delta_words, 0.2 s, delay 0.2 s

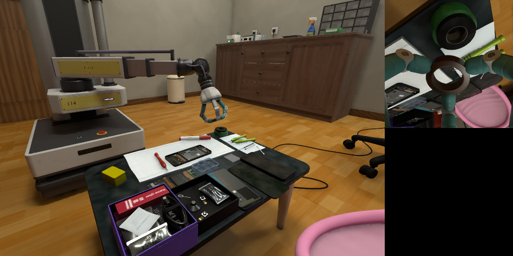R 110 259 775, 28 90 -34, 84 -40 -35, 41, tips 0 -29 133, 25 13 131, -25 14 131. Camera 599, 0 35 94, 100 0 0

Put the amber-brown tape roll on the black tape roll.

R left 12 up 7 near 9 tipnear 13 ccw 21 tipleft 19 close 15t500513493i482490490m518490489
